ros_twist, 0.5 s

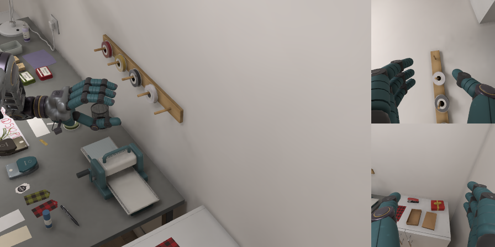R 624 81 576, 60 77 -22, 79 -60 7, 202, tips 0 -119 232, 37 116 235, 0 116 235, -37 116 235. L 152 965 392, 99 14 6, 4 17 -98, 119, tips 0 75 231, 37 -72 234, 0 -72 234, -37 -72 234. Camera 632 -354 1539, -11 74 -66, 98 19 4

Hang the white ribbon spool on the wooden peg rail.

finished: true
